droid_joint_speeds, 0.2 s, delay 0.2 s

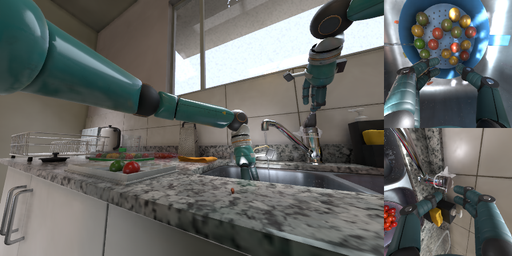R joints 137 59 -81 90 62 -73 67, 717 -111 372, 82 0 -57, 57 -1 82, 21, tips 0 -20 145, 12 19 147, -12 19 147. L joints 121 50 -89 77 -71 76 -133, 587 78 86, -7 -16 -98, -100 6 6, 30, tips 0 24 145, 12 -24 146, -12 -23 146. Torso joints 349. Base. Head 29 -9. Camera 165 41 226, 86 48 15, 49 -87 0

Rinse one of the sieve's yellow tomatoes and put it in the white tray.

[0.00, 0.00, 0.00, 0.00, 0.00, 0.00, 0.00, 0.83, 0.000, 0.000, 0.000, 0.000, 0.000, 0.000, 0.000, 0.000, 0.000, -0.13, -0.14, -0.03, -0.08, -0.09, -0.13, 0.01, 0.76, 0.000, 0.000, 0.000, 0.000, 0.000, 0.000, 0.000, 0.000, 0.000, 0.000, 0.000, 0.000, 0.00, 0.00, 0.00]
